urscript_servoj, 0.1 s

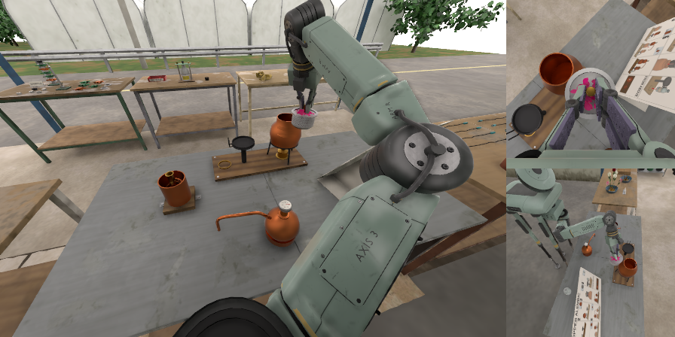R joints 70 115 -71 72 -96 99 53, 766 -354 1116, 31 -38 -87, -77 -64 1, 15. Torso joints 585. Base. Head -15 40. Camera 238 -22 1324, 74 -20 -64, -26 -97 0
servoj([1.2199, 2.0152, -1.2329, 1.2547, -1.6682, 1.7217, 0.9270])
rq_move(224)
set_torso([0.585])
set_base([0.000, 0.000, 0.0000])
set_head([-0.2617, 0.6983])

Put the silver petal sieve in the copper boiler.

servoj([1.0369, 2.0452, -1.2833, 0.9785, -1.6903, 1.6878, 0.7436])
rq_move(255)
